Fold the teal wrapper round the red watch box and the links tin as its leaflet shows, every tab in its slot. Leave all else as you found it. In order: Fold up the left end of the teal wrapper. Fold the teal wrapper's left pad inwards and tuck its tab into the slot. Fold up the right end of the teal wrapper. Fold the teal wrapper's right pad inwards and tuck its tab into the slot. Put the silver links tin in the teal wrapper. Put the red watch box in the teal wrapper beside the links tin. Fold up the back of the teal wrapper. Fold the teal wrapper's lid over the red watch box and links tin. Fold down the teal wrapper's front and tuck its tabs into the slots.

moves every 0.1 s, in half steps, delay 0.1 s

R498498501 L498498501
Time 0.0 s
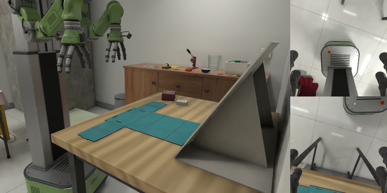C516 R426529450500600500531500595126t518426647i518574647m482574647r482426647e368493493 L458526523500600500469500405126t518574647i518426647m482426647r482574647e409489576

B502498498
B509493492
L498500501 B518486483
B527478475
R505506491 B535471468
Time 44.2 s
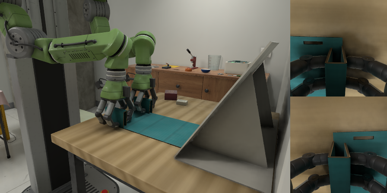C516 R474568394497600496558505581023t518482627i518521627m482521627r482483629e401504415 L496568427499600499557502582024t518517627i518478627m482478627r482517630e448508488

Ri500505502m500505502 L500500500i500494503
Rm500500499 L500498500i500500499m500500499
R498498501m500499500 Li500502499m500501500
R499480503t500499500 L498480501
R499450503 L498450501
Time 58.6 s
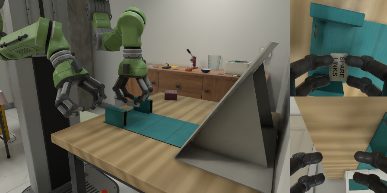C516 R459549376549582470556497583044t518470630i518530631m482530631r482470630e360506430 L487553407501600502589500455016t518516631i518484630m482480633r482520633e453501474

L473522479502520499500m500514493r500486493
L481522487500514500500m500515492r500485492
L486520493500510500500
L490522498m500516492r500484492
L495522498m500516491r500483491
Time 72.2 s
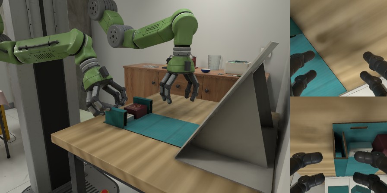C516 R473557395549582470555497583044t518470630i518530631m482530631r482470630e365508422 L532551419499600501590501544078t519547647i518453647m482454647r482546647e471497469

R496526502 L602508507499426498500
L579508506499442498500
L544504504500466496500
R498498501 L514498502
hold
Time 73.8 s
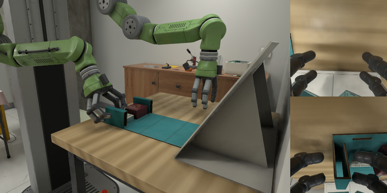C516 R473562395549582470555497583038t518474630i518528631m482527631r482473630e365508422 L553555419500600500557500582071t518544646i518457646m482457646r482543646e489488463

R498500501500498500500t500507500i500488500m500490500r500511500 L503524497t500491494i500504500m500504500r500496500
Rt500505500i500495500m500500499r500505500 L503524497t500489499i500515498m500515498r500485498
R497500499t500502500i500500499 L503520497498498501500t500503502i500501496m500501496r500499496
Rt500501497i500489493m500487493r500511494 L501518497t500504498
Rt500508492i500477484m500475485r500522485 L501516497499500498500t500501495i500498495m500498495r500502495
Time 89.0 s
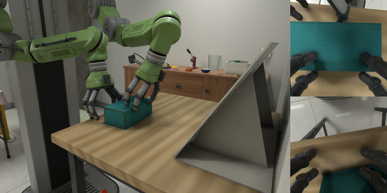C516 R462564411513598488570500571070t519457645i518543645m482544645r482457645e378508421 L493552406469593518552501585070t519544645i518458645m482457646r482543645e469491458

hold
R498500501t500497501i500503501m500503501r500498501 L498514505t499502501i500495502m500496501r500503501
R492498506t500491501i500509501m500510501r500492501 L498506505t499509502i500488503m500490501r500509501
R484492509t500486501i500517501m500516501r500487501 L500496504t499516502i500480502m500482501r500517501
R479484512t500484501i500522500m500516501r500483501 L502484504500500496500t499521500i500471500m500475499r500521500
R473472512t500488500i500513500m500510500e489500500 L504474505497500493500t500515499i500472497m500479498r500513500e493484510
R467452508t500494500i500504500r500493500e489504500 L511466510492500488500t501505500i500492499m500494499r500505500e487482521
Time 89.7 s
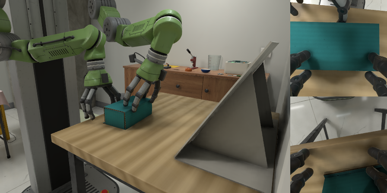C516 R460563413513598488570500571100t519443647i518559647m482559647r482444647e375508421 L494551407469593518552500585103t518559647i518440647m482440647r482558647e468491458

R464436503e491506500 L521466521490500483500t501499500i500504500m500503500e483490532
R466440489e494504501 L532468536489500481500i500508501m500506501r500499500e483500540
R469452470 L544472548489500481500
R465460446 L557476564489500481500
R456464427 L565478576490500483500
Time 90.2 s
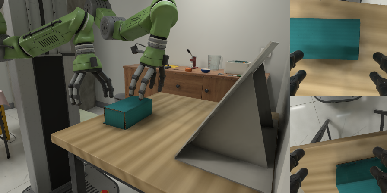C516 R451548409513598488570499571110t519437647i518564647m482563647r482437647e368508422 L502542415485599508552501585112t519563646i518436646m482436647r482563647e463490470

R448468418 L569478585493500484500i500501500
R445472417 L567480586493500484500
R451480425 L559486577493500485500
R461488438 L548492562496500491500
R476494462 L527496536499500494500
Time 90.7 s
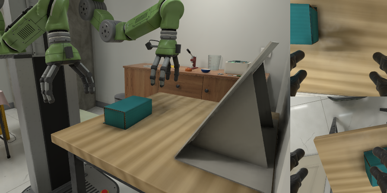C516 R438541389513598489570499571110t519437647i518563647m482563647r482437647e365507427 L520537435499600500552501585110t519563646i518437646m482437647r482563647e461492481

L510498513501500497500
hold
hold
hold
hold
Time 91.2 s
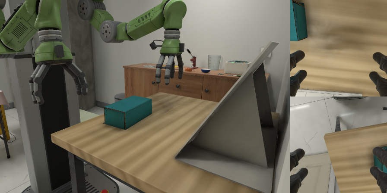C516 R437540386513598488570500571110t519437647i518563647m482563647r482437647e365507427 L522537438500600500552500585110t519563646i518437646m482437647r482563647e461492482

hold
hold
hold
hold
hold
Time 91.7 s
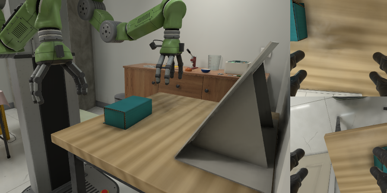C516 R437540386512598488570500571110t519437647i518563647m482563647r482437647e365507427 L522537438500600500552500585110t519563646i518437646m482437647r482563647e461492482

hold
hold
hold
hold
hold
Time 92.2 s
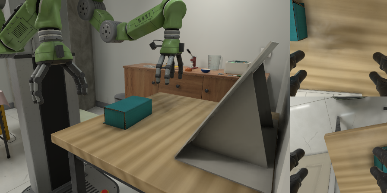C516 R437540386512598488570500571110t519437647i518563647m482563647r482437647e365507427 L522537438500600500552500585110t519563646i518437646m482437647r482563647e461492482

done
